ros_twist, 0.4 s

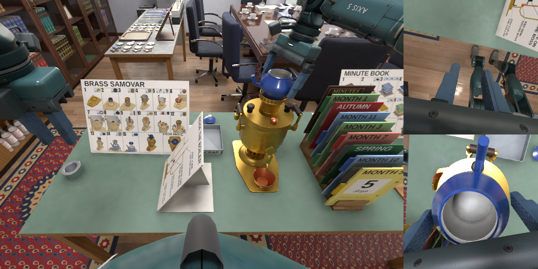R 601 -223 337, -9 22 -97, 92 40 1, 110. L 341 258 376, 1 0 -100, 0 -100 0, 32. Base. Head 0 45. Camera 111 0 610, 71 0 -70, 0 -100 0

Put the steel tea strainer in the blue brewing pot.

right_twist: {linear: {x: -0.004, y: -0.001, z: 0.093}, angular: {x: 0.00, y: 0.01, z: 0.04}}
right_gripper: {position: 0.110}
left_twist: {linear: {x: 0.045, y: 0.061, z: -0.075}, angular: {x: 0.02, y: -0.05, z: 0.22}}
left_gripper: {position: 0.042}
cmd_vel: {linear: {x: 0.000, y: 0.000}, angular: {z: 0.000}}
head: {pan: 0.00, tilt: 0.00}
